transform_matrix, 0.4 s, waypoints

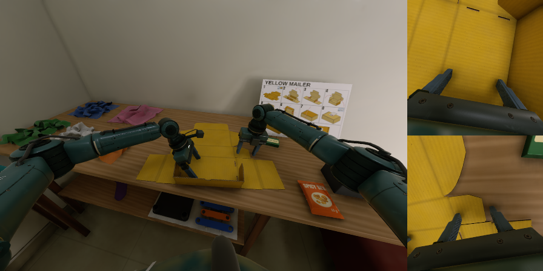R 602 -135 17, 0 12 -99, 4 -99 -12, 65. L 488 84 18, 2 -43 -90, -100 -4 0, 100. Base. Camera 113 10 458, 80 9 -59, 11 -99 0
right matrix: 0.999 0.043 0.004 0.602 0.042 -0.992 0.121 -0.135 0.009 -0.120 -0.993 0.017; gripper: 0.065
left matrix: 0.035 -0.999 0.018 0.488 -0.902 -0.040 -0.429 0.084 0.430 -0.001 -0.903 0.018; gripper: 0.100
base: 0.000 0.000 0.000

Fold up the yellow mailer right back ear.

right matrix: 0.999 0.046 0.004 0.602 0.045 -0.991 0.123 -0.116 0.010 -0.123 -0.992 0.019; gripper: 0.064
left matrix: 0.036 -0.999 0.017 0.487 -0.908 -0.040 -0.417 0.084 0.417 -0.001 -0.909 0.000
